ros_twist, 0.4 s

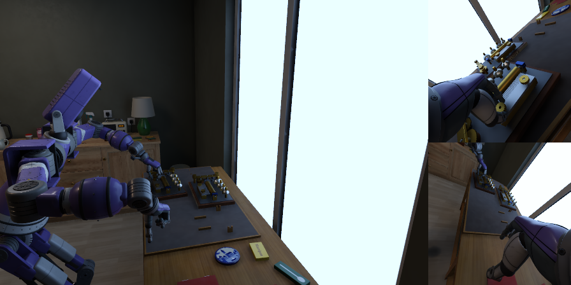R 471 -430 206, 0 0 -100, 54 84 0, 47, tips 15 4 124, 15 89 126, 7 43 74, -10 40 66. L 495 340 84, 2 -1 -100, -97 26 -2, 18, tips 15 -31 124, 24 -63 125, 6 -63 125, -10 -42 56. Base. Camera 453 -1262 748, 25 93 -27, 97 -26 0

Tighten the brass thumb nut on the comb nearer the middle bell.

right_twist: {linear: {x: 0.000, y: 0.000, z: 0.000}, angular: {x: 0.00, y: 0.00, z: 0.00}}
right_gripper: {position: 0.047}
right_thumb: {thumb_x: 0.000, thumb_y: 0.000, thumb_z: 0.000}
right_index: {index_x: 0.000, index_y: 0.000, index_z: 0.000}
right_middle: {middle_x: 0.000, middle_y: 0.000, middle_z: 0.000}
right_ring: {ring_x: 0.000, ring_y: 0.000, ring_z: 0.000}
left_twist: {linear: {x: 0.003, y: 0.005, z: 0.000}, angular: {x: 0.04, y: -0.01, z: -1.12}}
left_gripper: {position: 0.003}
left_thumb: {thumb_x: 0.000, thumb_y: 0.000, thumb_z: 0.000}
left_index: {index_x: 0.000, index_y: 0.000, index_z: 0.000}
left_middle: {middle_x: 0.000, middle_y: 0.000, middle_z: 0.000}
left_ring: {ring_x: 0.000, ring_y: 0.000, ring_z: 0.000}
cmd_vel: {linear: {x: 0.000, y: 0.000}, angular: {z: 0.000}}
